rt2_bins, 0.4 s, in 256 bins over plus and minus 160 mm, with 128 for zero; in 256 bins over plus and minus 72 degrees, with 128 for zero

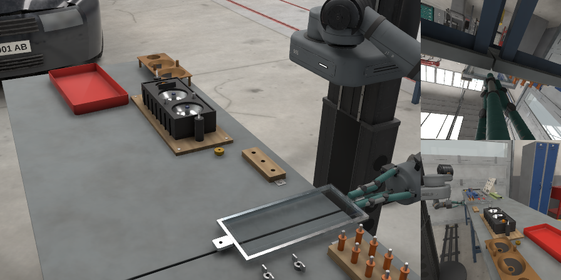R 268 412 19, 100 1 -1, -1 51 -86, 15. Base. Camera 946 1074 667, -37 -80 -48, -91 42 0

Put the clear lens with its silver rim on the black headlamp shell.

0 128 128 187 128 128 128 255 128 128 128
